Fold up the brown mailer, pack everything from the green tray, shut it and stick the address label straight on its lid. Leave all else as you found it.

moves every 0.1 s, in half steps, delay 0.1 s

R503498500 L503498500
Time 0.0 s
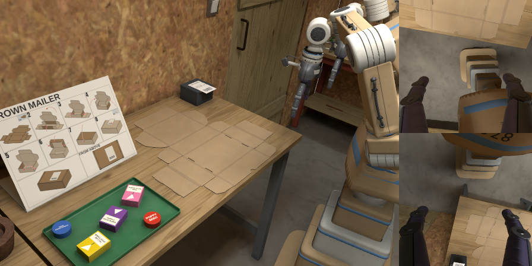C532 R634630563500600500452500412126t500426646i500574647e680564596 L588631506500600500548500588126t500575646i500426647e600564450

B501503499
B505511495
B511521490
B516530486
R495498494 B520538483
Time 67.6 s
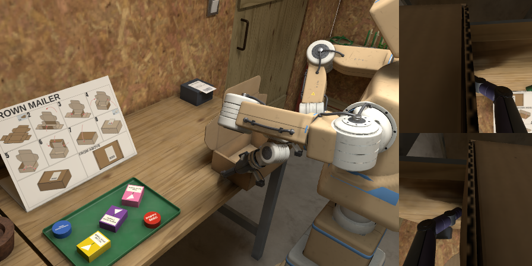C532 R575697540446572544437500423005t500487645i500509645e609604543 L535697497449572546434501425005t500511645i500489645e532613451

Rt500507497 L495500497t500498500i500503500 B518535499
Lt500499500i500502500 B523544499
Lt500498499i500504499 B526550498
Lt500497499i500506498 B526551498
Li500507497 B526551498
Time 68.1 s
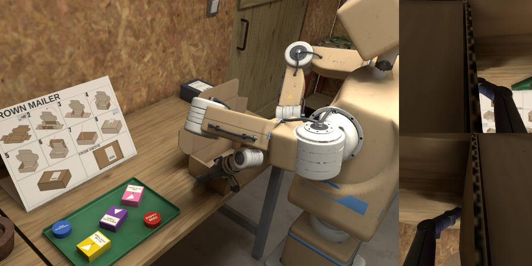C532 R552697531447573544436500423005t500487646i500508645e589604535 L512697488449572547433501426006t500511645i500488646e511613443

Lt500496498i500508496 B523545499
Lt500495498i500509496 B517534500
B512524499
Li500509496 B506511499
hold
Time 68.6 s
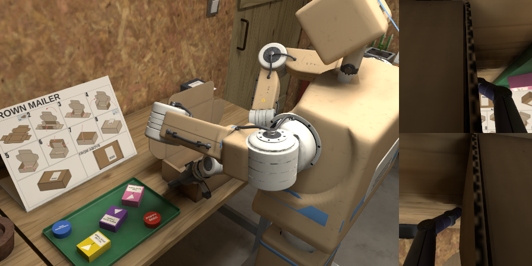C532 R532697523447573544436500423005t500487646i500509645e568604526 L492697480450572547433501426005t500510645i500488645e489613434

L504498501
Li500509497
hold
hold
R501494498500500500500t500504498i500496498 L501494498500500500500t500497499i500505498
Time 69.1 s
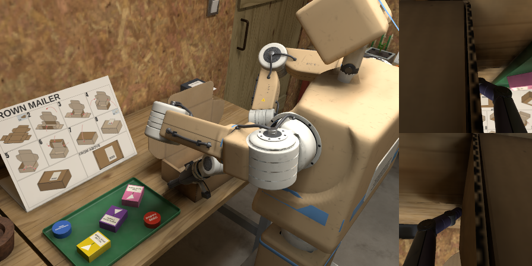C532 R533697523447573544436500423005t500487645i500509645e567604525 L492697480449572547433501426005t500510645i500488645e488613434

R501492498t500501500i500499500 L501492498t500499500i500501500
R501492498t500498500i500502500 L503492500t500502500i500498500
R502490497t500496500i500504500 L504488498t500504500i500496500e506486509
R504478498t500490500i500511500 L504476498t500511500i500490500e509468516
R504464498t500480500i500524500 L503460500t500523500i500476500e512448521
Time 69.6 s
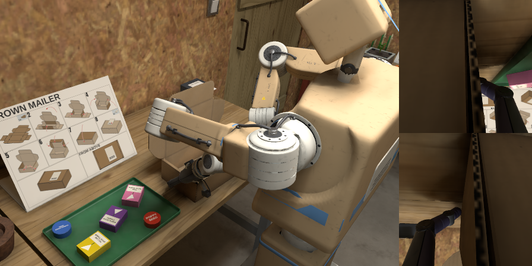C532 R533695523447573544436500423012t500484646i500512646e567603526 L492695480450572547433501426011t500514646i500486646e488611434

R501454498t500484500i500520501 L504426498t500532500i500467501e519408528
R502448497i500513501e496450492 L499400492498498499500t500529500i500471501e522370520
R504444498e494438484 L472414466493492493500i500482500e486376475
R502444497 L446444438487486484500e439414423
R501444496e514458512 L429478424486480475500e409458385
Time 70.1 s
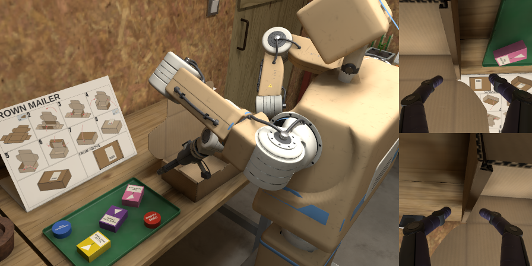C532 R533682523447573544436500423049t500467646i500532647e566591524 L488675475451576543436501424083t500550646i500451647e491585437

R503446500494500501500 L423506422483480471500e411488369
R511452508472500502500 L425518423482480473500e429500375
R520456514451500504500 L431520427486482475500e445522383
R530462521444498507500 L432520433486482475500e458532393
R536472525443496509500 L432522430484482477500e474524411
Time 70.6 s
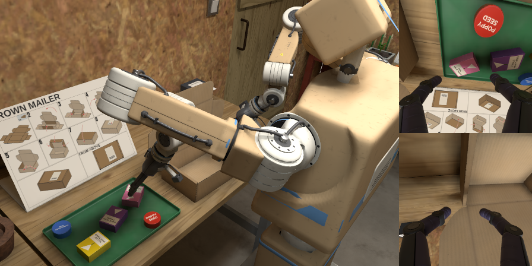C532 R536669524446581525436480426050t500466646i500533647e583579543 L468679454465591523452504413085t500551646i500449647e471581405

R537478528439496511500 L432528430484482477500e484526435
R541482531434496510500 L434538434484480474500e488542455
R544484535433496509500 L449538447486482478500e493536478
R545486536432496511500 L475520470e498522496
R540488530444498510500 Le500504503
